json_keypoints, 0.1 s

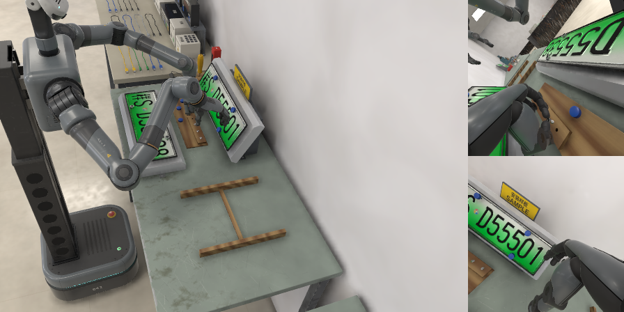R 561 -250 266, 1 9 -100, 100 1 1, 80, tips 17 -2 124, 28 95 125, 6 95 125, -17 95 121. L 587 72 54, 13 -12 -98, 32 95 -7, 0, tips 17 -33 108, 24 -53 109, 6 -44 66, -13 -42 59. Base. Camera 129 -1348 1209, 33 65 -69, 92 -37 9
{"right": {"points": [559.7, -261.2, 385.6, 510.5, -250.9, 265.7, 610.6, -249.5, 266.5], "thumb": [16.8, -1.5, 124.0], "index": [28.0, 95.3, 124.6], "middle": [5.6, 95.0, 124.6], "ring": [-16.9, 95.4, 121.2]}, "left": {"points": [570.6, 85.5, 172.3, 590.0, 81.0, 53.5, 583.6, 62.1, 54.9], "thumb": [16.9, -33.2, 107.7], "index": [24.5, -53.4, 109.2], "middle": [5.6, -44.0, 65.6], "ring": [-13.4, -41.5, 58.9]}, "base": [0.0, 0.0, 0.000]}

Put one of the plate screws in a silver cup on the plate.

{"right": {"points": [559.4, -261.0, 385.8, 510.3, -250.8, 265.9, 610.2, -249.4, 266.7], "thumb": [16.8, -1.6, 123.6], "index": [27.9, 95.4, 124.5], "middle": [5.6, 95.1, 124.6], "ring": [-16.5, 95.3, 121.2]}, "left": {"points": [551.1, 91.8, 202.5, 570.1, 86.4, 83.7, 563.4, 67.6, 85.2], "thumb": [17.8, -37.0, 106.3], "index": [24.5, -50.3, 107.0], "middle": [5.6, -44.0, 65.5], "ring": [-13.3, -41.5, 58.8]}}
